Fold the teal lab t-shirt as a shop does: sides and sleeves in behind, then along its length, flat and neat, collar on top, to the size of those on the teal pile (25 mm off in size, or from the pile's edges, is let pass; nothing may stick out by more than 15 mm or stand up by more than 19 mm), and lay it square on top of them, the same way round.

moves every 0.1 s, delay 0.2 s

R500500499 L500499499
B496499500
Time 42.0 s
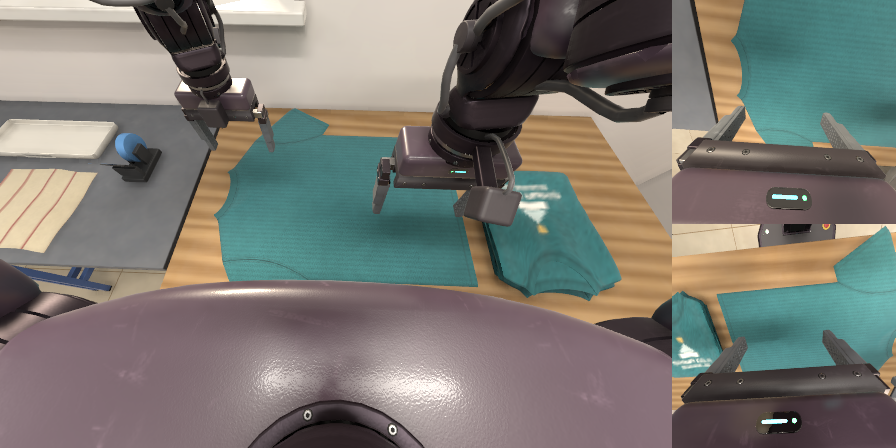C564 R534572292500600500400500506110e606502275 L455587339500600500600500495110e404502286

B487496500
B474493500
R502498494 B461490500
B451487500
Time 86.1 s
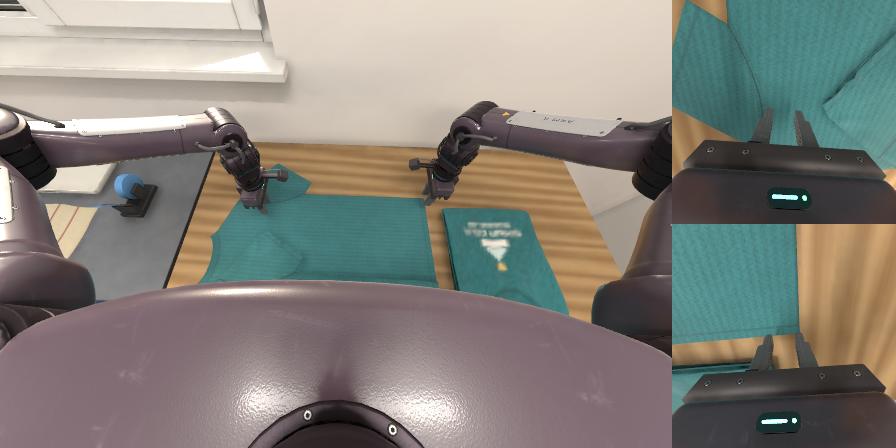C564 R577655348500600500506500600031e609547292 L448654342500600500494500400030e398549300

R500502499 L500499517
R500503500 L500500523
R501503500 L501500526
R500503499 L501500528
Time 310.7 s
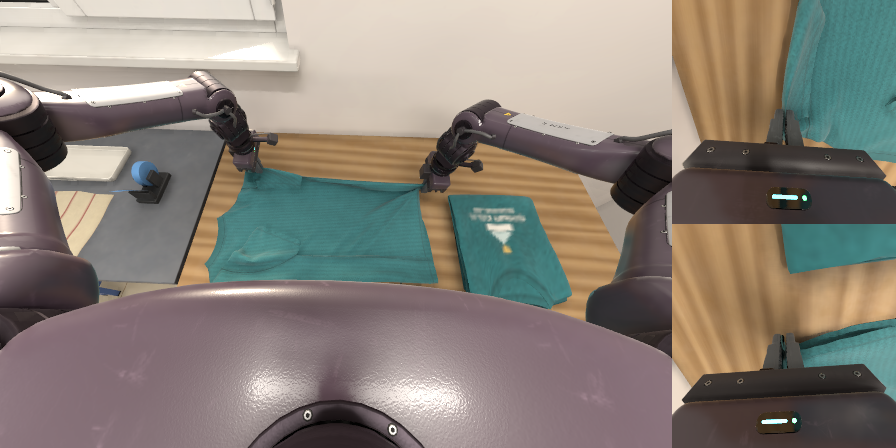C564 R577656359501599512493512401007e610554291 L441647374502598518493518402004e404544304

R500507505504500500500 L500514510504500500500
R500506505504500500500 L500512509504500500500
R501505503503501500500e495501505 L500510507503500500500
R500504502502500500500e496501503 L500509506503500500500
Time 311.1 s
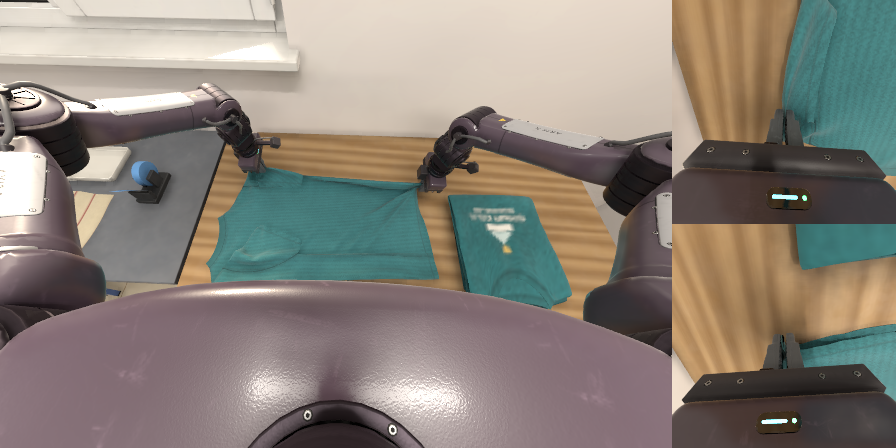C564 R577659362501598518493518402007e609556291 L441654380502597523493523403004e407549306

R500503502502500500500e496503503 L500507504
R501502501 L499504502
R500500500501500500500 L500501500501500500500
hold
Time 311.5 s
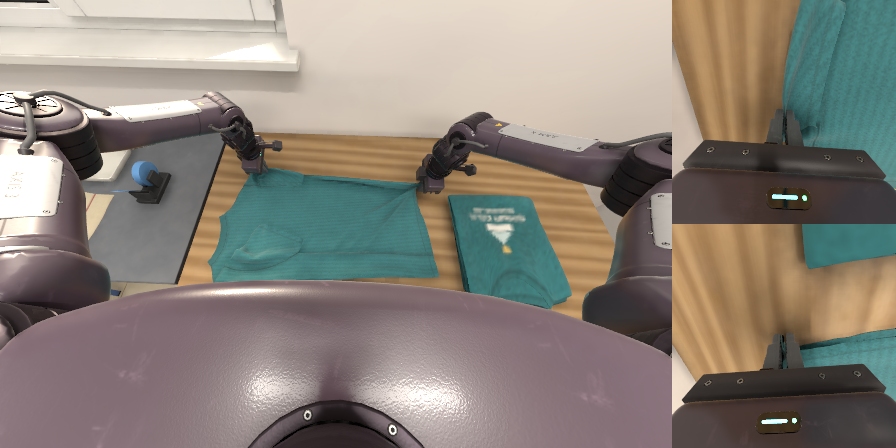C564 R577661363502598520493520402007e608557291 L441658383502597526493526404004e409552307

hold
hold
R500500500499500500503 L500500499500500500510
R500500502499500500514 L500500499500500500515
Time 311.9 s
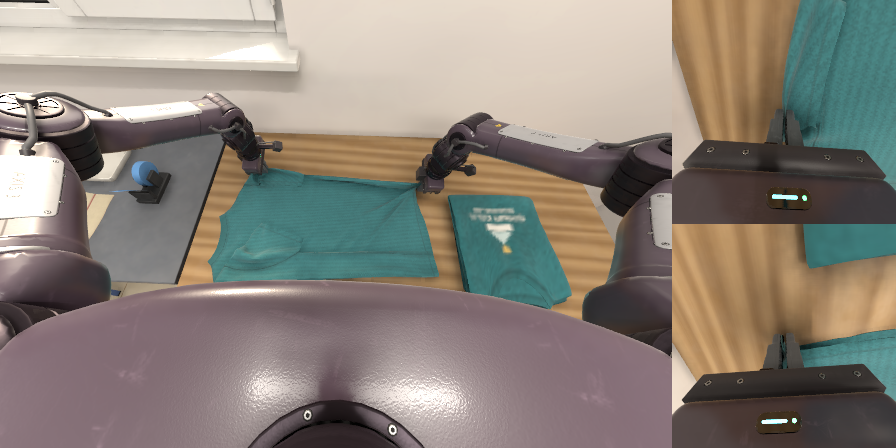C564 R577661364501598521493521402007e608557291 L441658383502596526493526404004e409552307

R499500503499500500500 L500501499
R500499503498500500523 L499501499501500500522
R500499502498500500500
R500499502499500500514 L500499498500500500500
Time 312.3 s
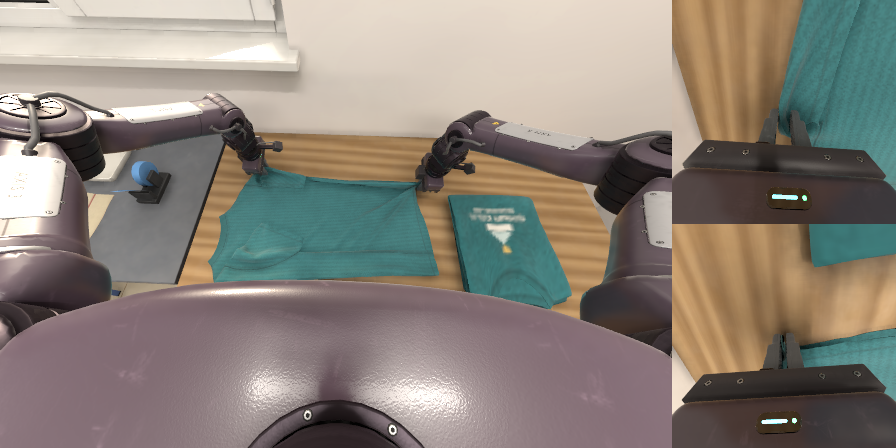C564 R577662365501598519493519402012e607557293 L441659383502597526493526404024e409552307

R499500501499500500500 L501496498499500500500
R498500501499500500506 L500492499499500500504
R497500501499500500500 L500488498498500500500
R496500502498500500506 L500485497497500500503
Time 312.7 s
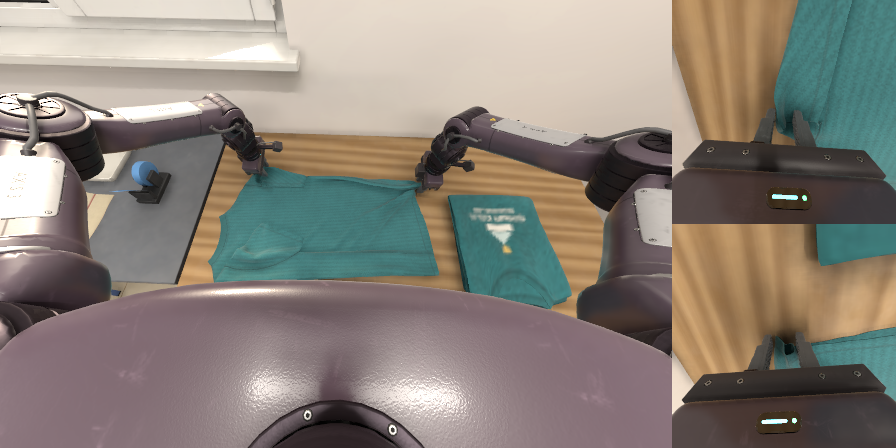C564 R577662366501599517493517402039e605557294 L441658383502597526493526404030e409552307

R496500502 L500482497496501500500
R496500502499500500506 L500481496496501501505
R496500502498500500500 L501482494495500501500
R496500502498500500506 L503484493495500500506
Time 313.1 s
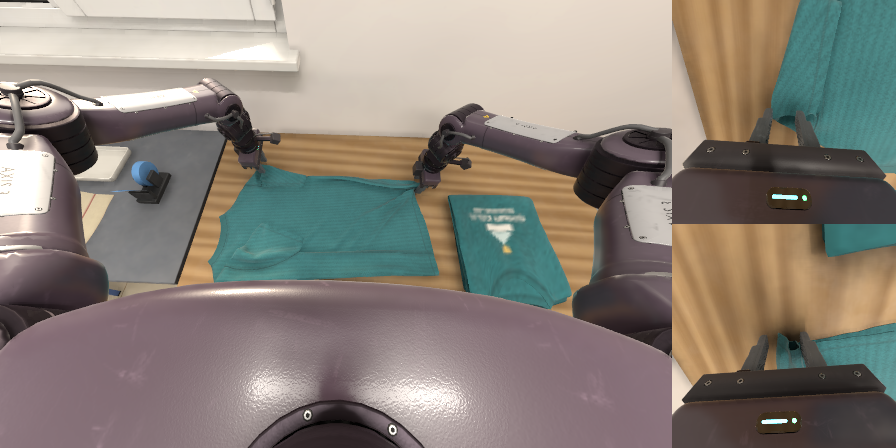C564 R576662367501599514493514401051e602558296 L441651382502598521492521403038e409549307

R496500502 L507486490496500500500
R496500501499500500503 L512486487496500500507
R497499501498500500500 L518487483495500501500e509490505
R498499500 L524488480495500501508
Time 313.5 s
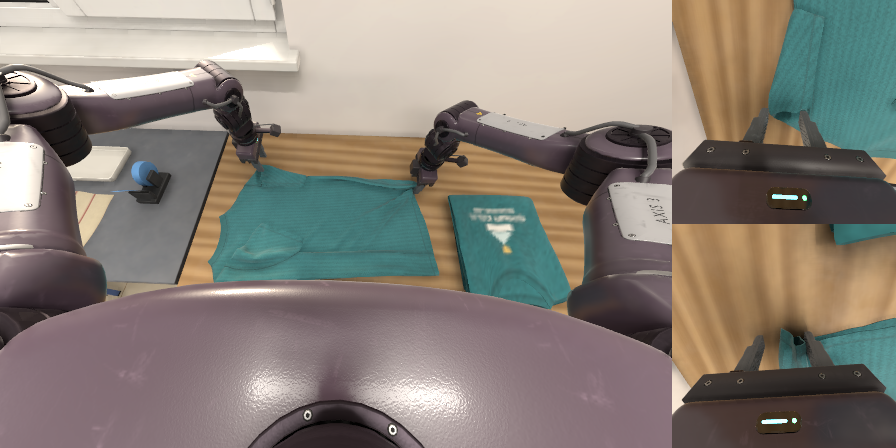C564 R574663369501599512493512401061e599558298 L444645378501599514492514401050e410546308

R499499500 L528489478495500500500
L532490477496500500507
L532493477496500501500
L532494478495500500506
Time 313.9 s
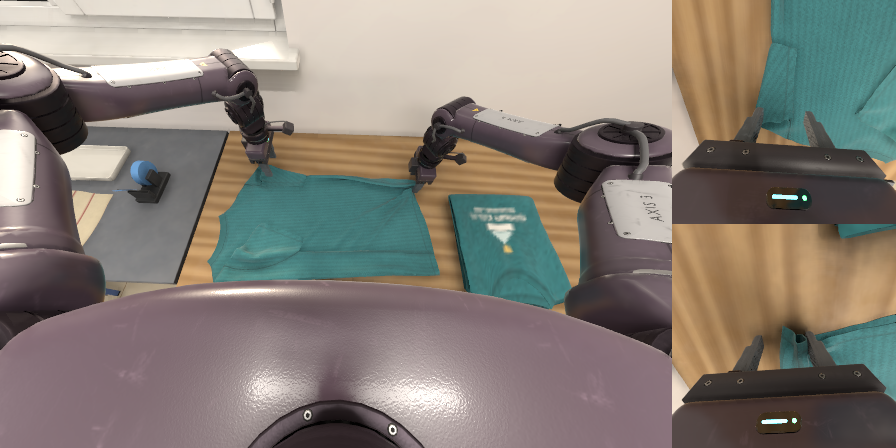C564 R573662369501599510493510401061e596558300 L454639370501600507492507401065e412541309

L531496479495500500500
L529498481497499500504
L527500483
L527500484499499500504
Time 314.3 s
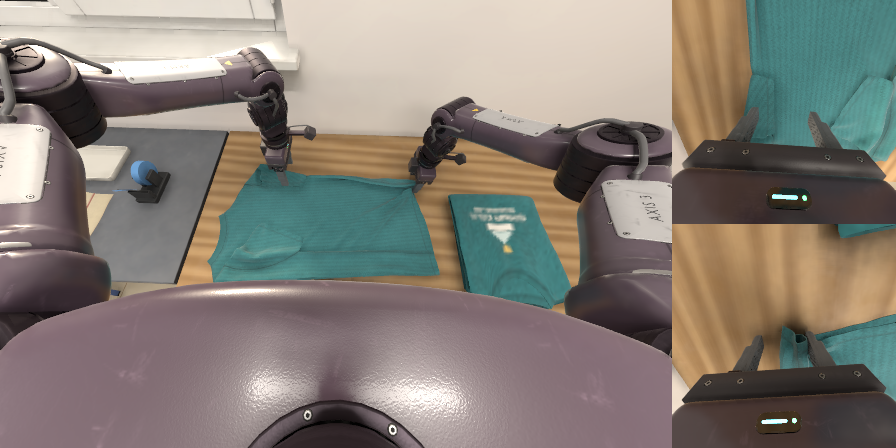C564 R573662369501599510493510401061e596558300 L468637361500600501492501400076e418541311

L528500484e519500507
L529500484500499500504
L529501485500498500500
L529502485500498500504e522497506
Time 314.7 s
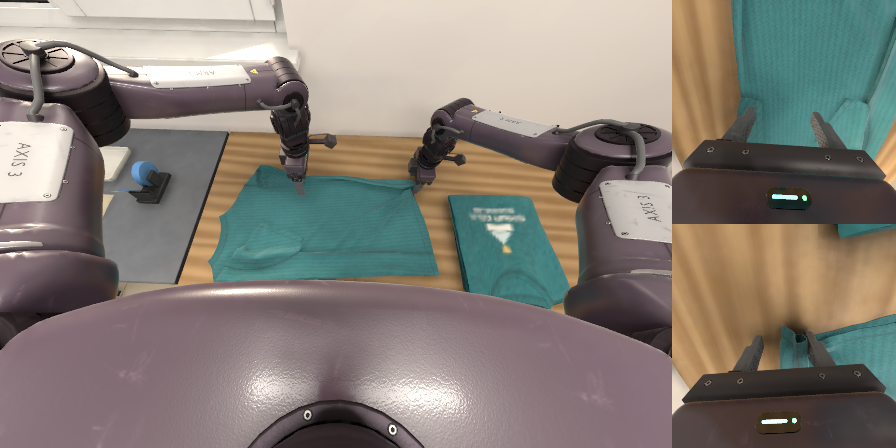C564 R573663369501599510493510401061e596559300 L481638354500600500494500400084e423543314

L529502485e522494505
L529502485500499499504
L529502485
L529501487500498500504
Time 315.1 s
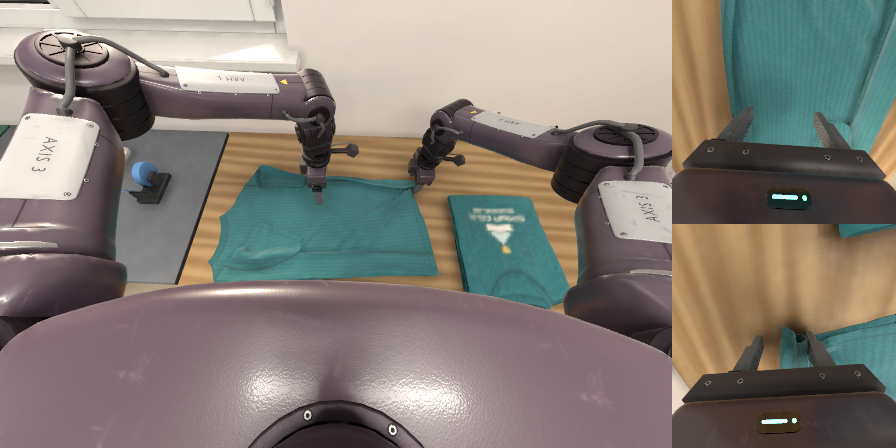C564 R573663369501599510493510401061e596559300 L494639347500600500496500400092e432541316

L529503487
L529503486500499500504
L529504486500499500500
L528504487500499500504
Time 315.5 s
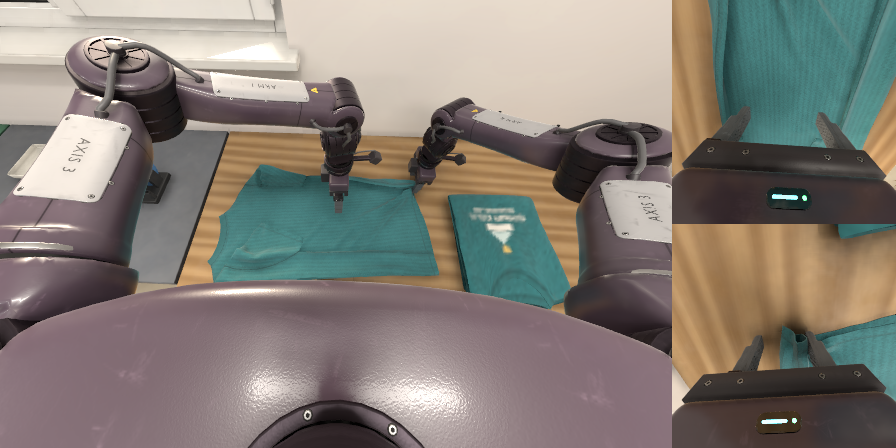C564 R573662369501599510493510401061e596559300 L507640342500600500499500400100e441543317

L527504488500498499500
L527504488501498499504e525503498
L526505488
L524505490500499500500
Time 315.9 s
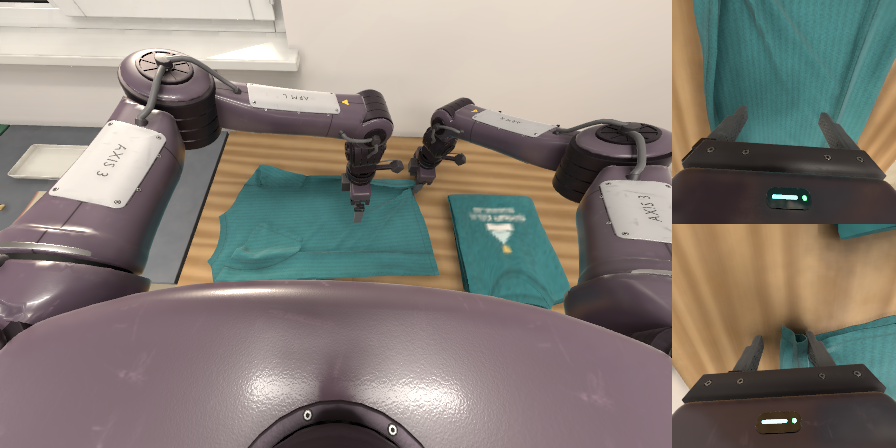C564 R572662369501599510493510401061e596559300 L520642336500600500502500400108e452546317

L514503493e514512497
L504500497e504513499
L499499499e498515499
L508502496e509518497
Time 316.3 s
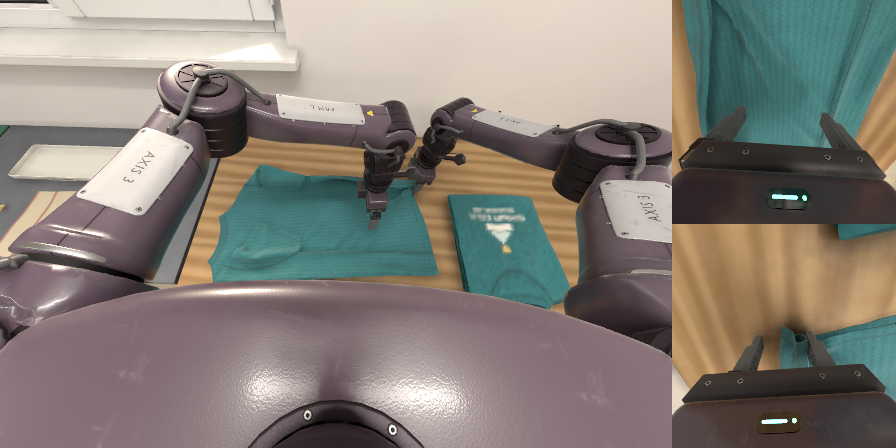C564 R572663370501599510493510401061e595559300 L528644333500600500503500400108e461549316

L519506492500499500500
L525511489
L525515490
L520518491
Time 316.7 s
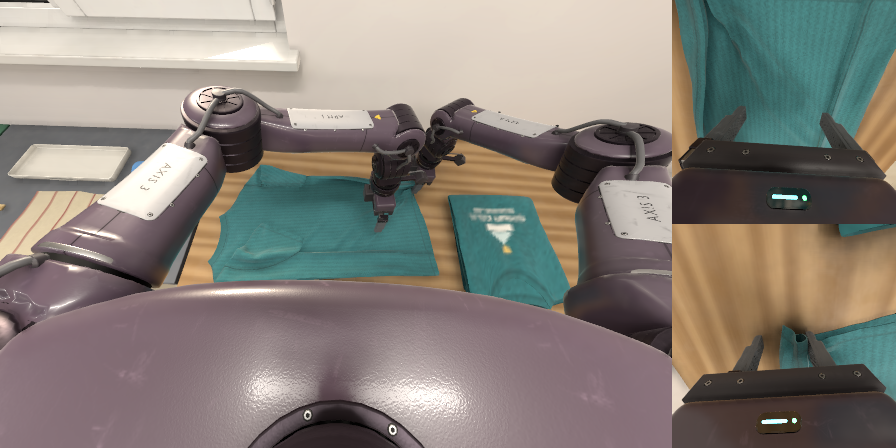C564 R573663369501599510493510401061e596559300 L534646331500600500503500400108e465555314

L515519494
L510518496
L506516497
L504515498
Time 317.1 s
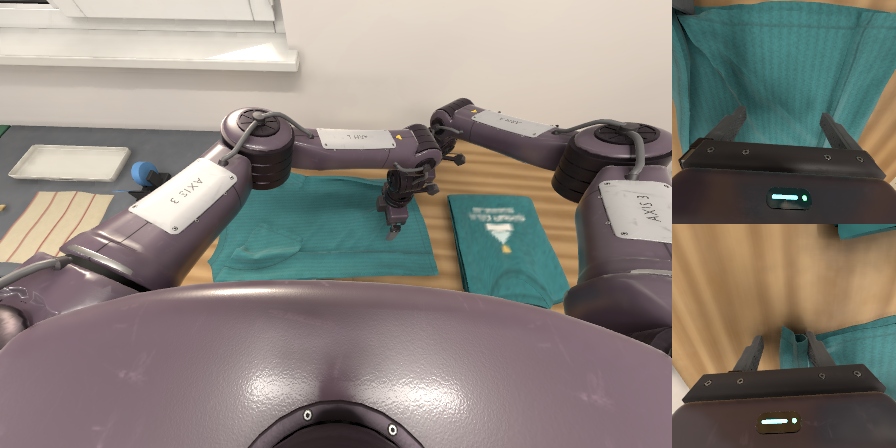C564 R572663370501599510493510401061e595559300 L543655328500600500503500400108e475560310

L502513499
L500509499
L499507499
hold
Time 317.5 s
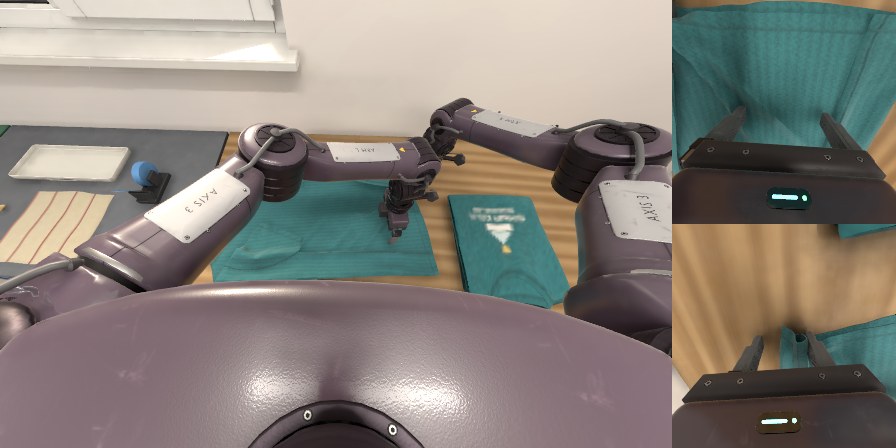C564 R572663370501599510493510401061e595559300 L544661328500600500503500400108e479564307

hold
L499499499
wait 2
L498500499
L498501499
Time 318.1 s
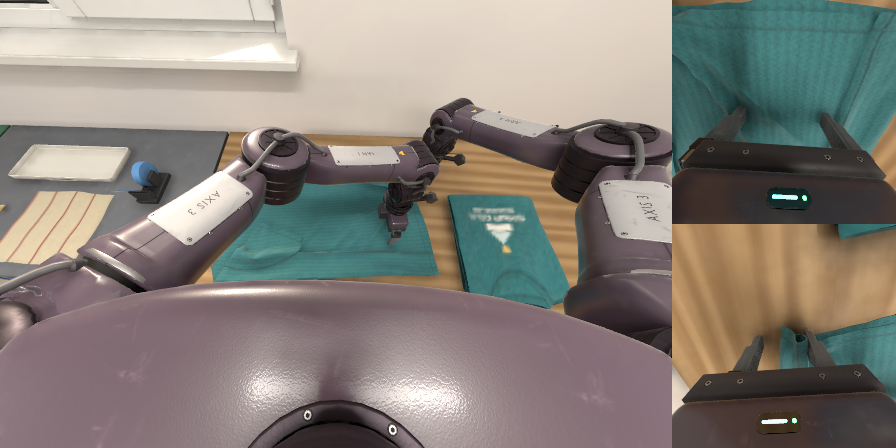C564 R572663370501599510493510401061e595559300 L545663328500600500503500400108e480565307

L498502499
L499501498
L499500498
L499501499
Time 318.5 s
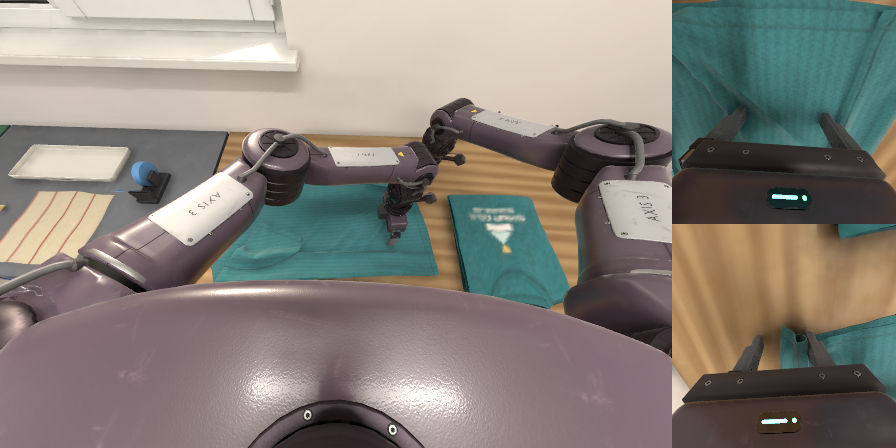C564 R572663370501599510493510401061e595559300 L544664328500600500503500400108e480566306

L499502499
L499502499
L499502499
L499503498
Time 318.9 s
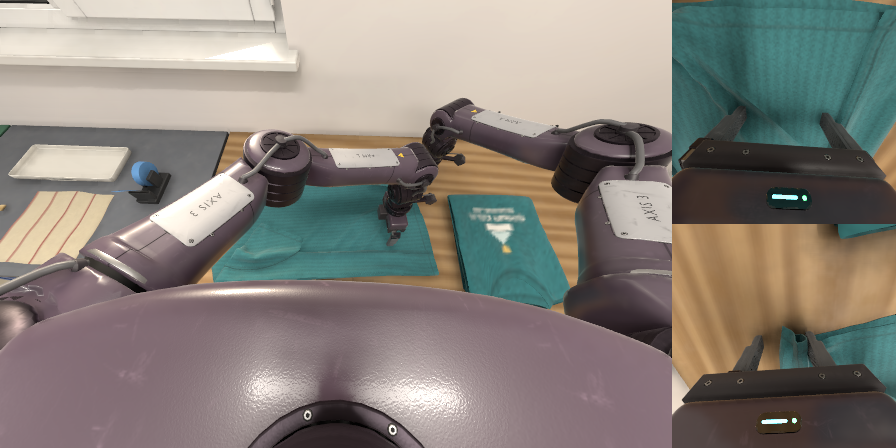C564 R572663370501599510493510401061e595559300 L545665328500600500503500400108e480566306

hold
L499502497
L498502495500501500500
L498502493
L498502491500501500500
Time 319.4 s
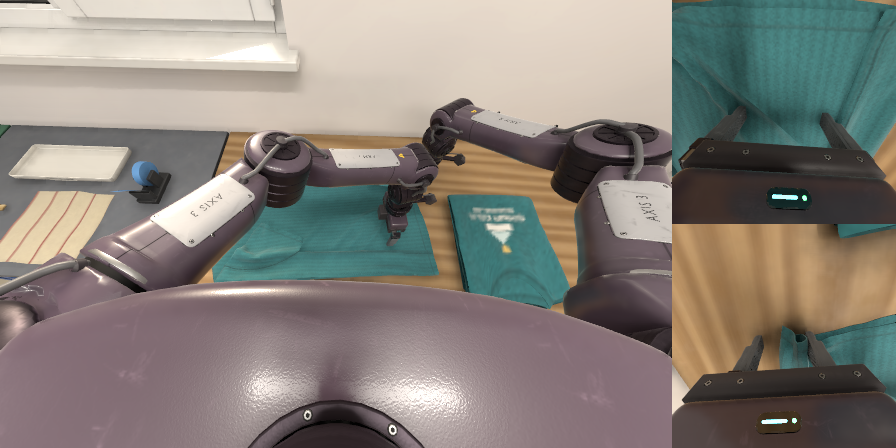C564 R572663370501599510493510401061e595559301 L545665328500600500503500400108e480566306

L498502490500502500500
L498502490500502500503
L497502491
L497503490500502500500
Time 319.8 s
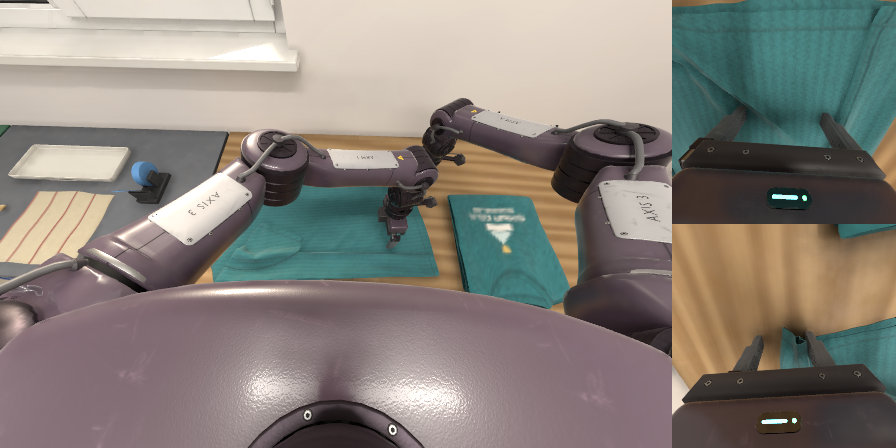C564 R572663370501599510493510401061e595559300 L544665325500600500501500400107e479566307

L497503490
L497503490500501500500
L497503490500502500500
L497503490
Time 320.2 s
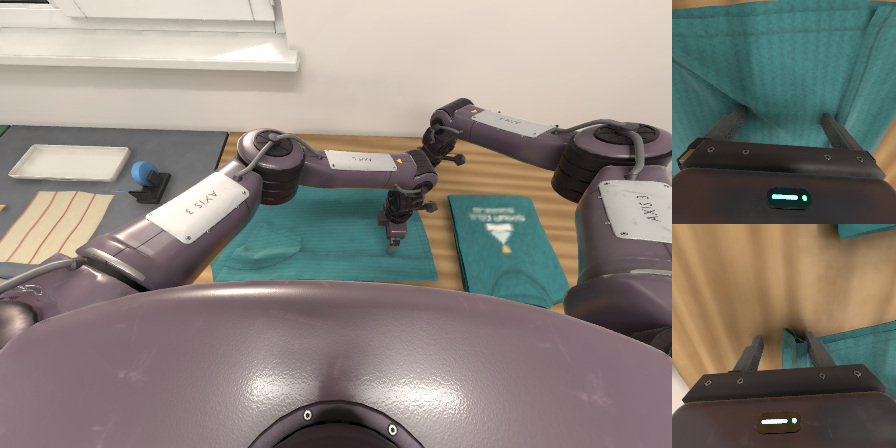C564 R572663370501599510493510401061e595559300 L544665322500600500499500400110e478566307

L497503490500502500500
L497503490
L497503490500502500500
L497503490
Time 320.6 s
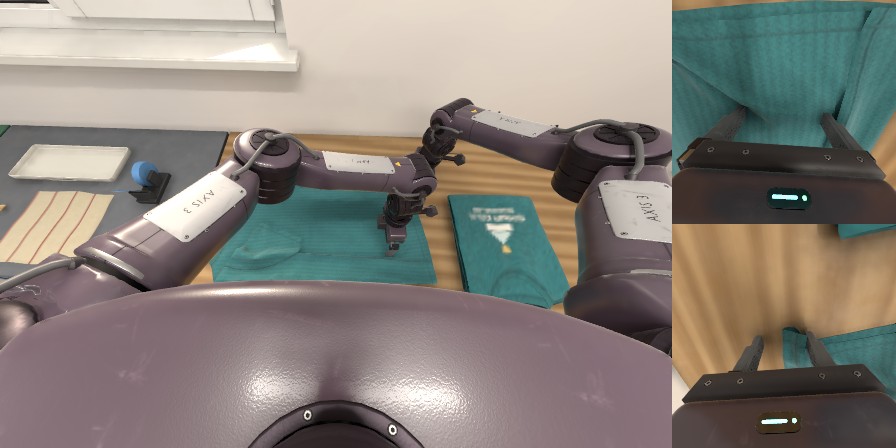C564 R572663370501599510493510401061e595559300 L544665319500600500497500400110e476567308

L497503490500502501500
L497503490
L497503490500502500500
L497503491
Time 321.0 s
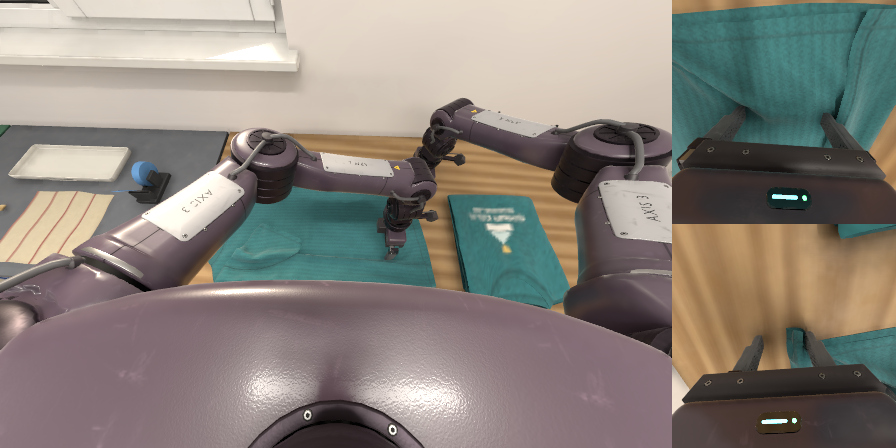C564 R572663370501599510493510401061e595559300 L543665316500600500495500400110e475567308

L497503492
L497503493500501500500
L497503494
hold
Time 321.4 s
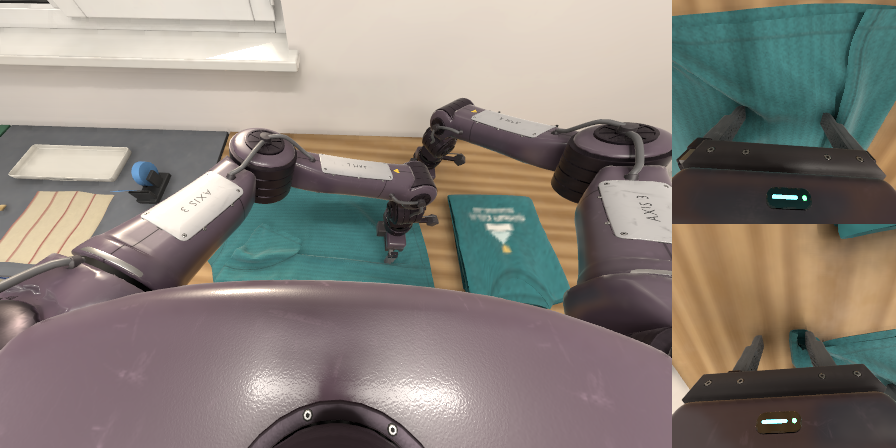C564 R572663370501599510493510401061e595559300 L543665314500600500494500400110e474567309

hold
hold
R500499500
R500499502
R499499505
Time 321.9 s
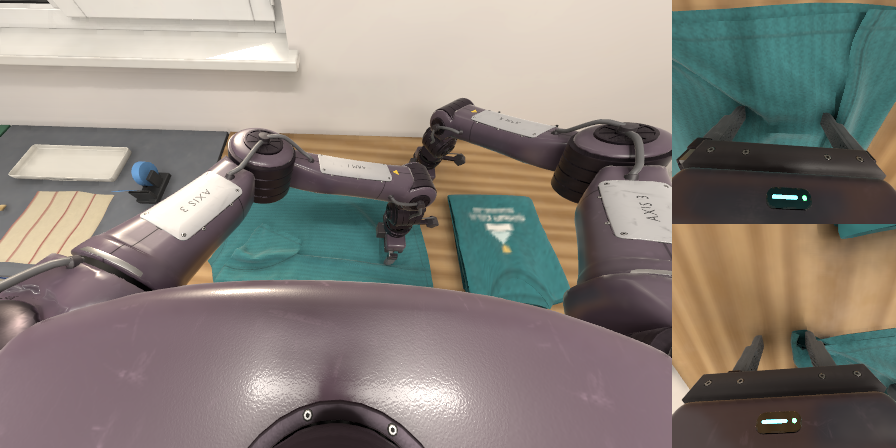C564 R572663370501599510493510401061e595559300 L542665313501600500493500400110e474567309

R500499507
R500499509500501500500
R500499510
R500499511
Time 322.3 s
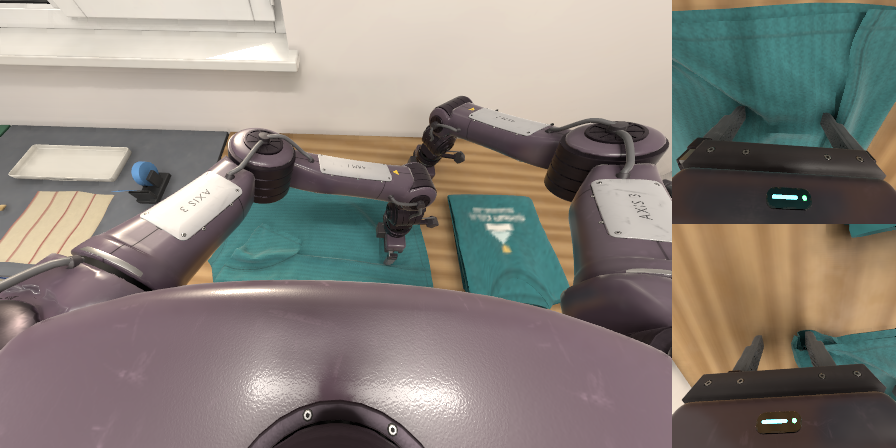C564 R573663372501599510493510401061e593559302 L542665313501600500493500400110e474567309

R501499513 L498502497
R501499514
R502499515
R503500514500500500500
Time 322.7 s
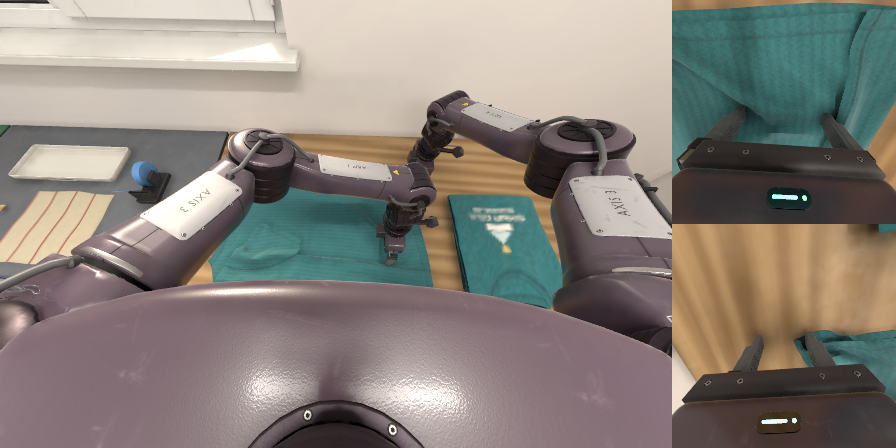C564 R573663378501599510492510401061e586561305 L542665313501600500493500400110e474567309

R502500513e449518505 L498503498
R500497511501500500500
R499491509
R500487503e498495501 L498502497
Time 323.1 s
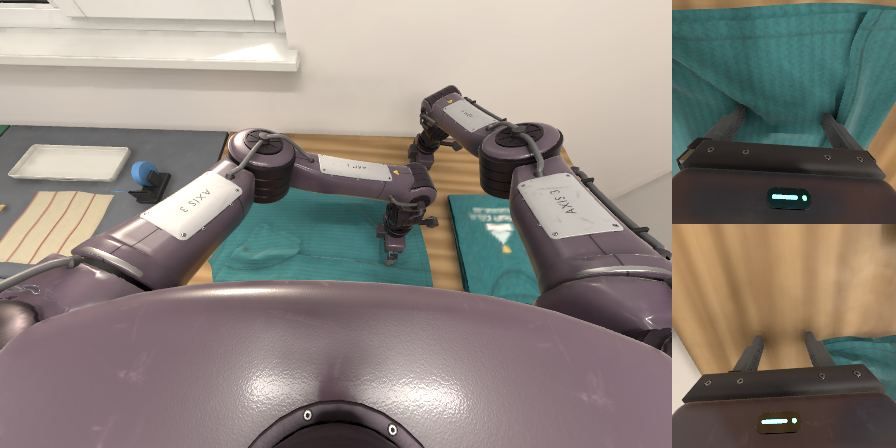C564 R575664385500600509492509401061e569566308 L542664313501600500493500400110e474567309

R501483500e509485503
R501482498e510485504 L498503498
R500484496499500500497e504490502
R499487494499500500497e502494501
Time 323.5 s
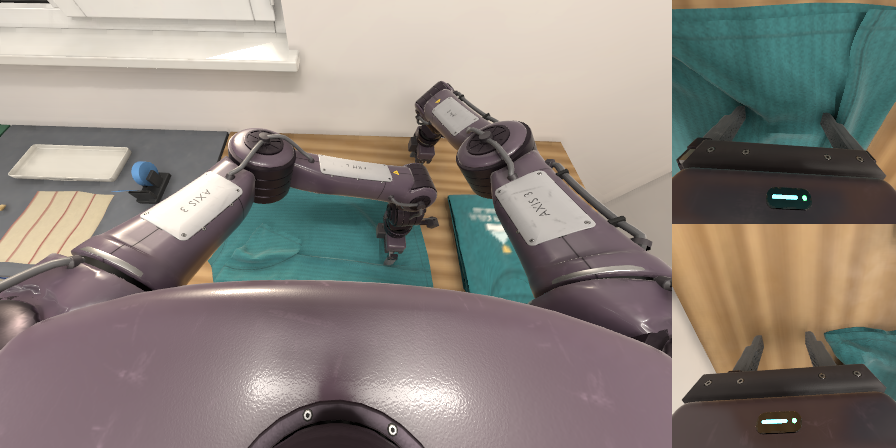C564 R575659389500599510492510401061e566564309 L543665313501600500493500400110e474567309

R498489493499500500500e502495501
R498490490498500500500e505493501
R498489489498500500500
R498490487498500500500
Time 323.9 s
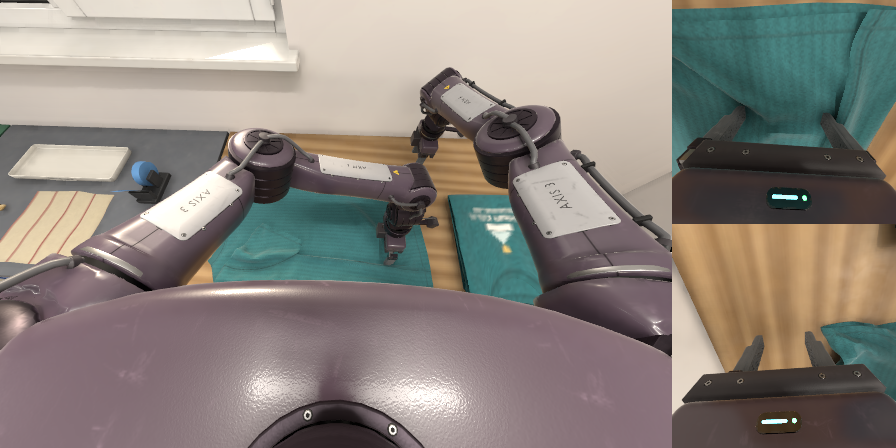C564 R575654388500600509492509401058e569560309 L543665313501600500493500400110e474567309

R497491485498500500497
R496491484498500500500
R496491483
R495493481498500500500
